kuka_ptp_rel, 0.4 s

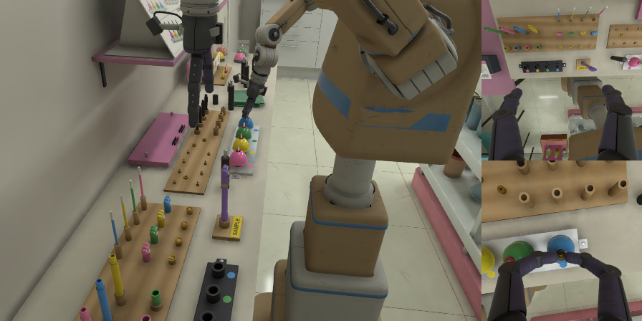R joints 81 75 -122 110 -39 -25 -143, 314 -463 69, 26 -5 -97, -18 -98 0, 8, tips 0 -13 130, 0 12 131. L joints 135 29 -107 110 -83 38 -103, 342 225 409, 0 0 -100, 0 -100 0, 126, tips 0 75 146, 0 -74 147. Torso joints 626. Base. Camera 216 854 677, 7 -85 -52, -99 -10 3

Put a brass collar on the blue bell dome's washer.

R: PTP_REL {A1 1.79, A2 0.79, A3 1.03, A4 1.62, A5 -3.14, A6 0.08, A7 1.30}
R: GRIP(17.2)
R: SET_thumb({thumb_x 0.0, thumb_y -3.1, thumb_z 0.0})
R: SET_index({index_x 0.0, index_y 4.2, index_z 0.0})
L: PTP_REL {A1 0.01, A2 0.05, A3 0.01, A4 0.06, A5 0.00, A6 -0.01, A7 0.01}
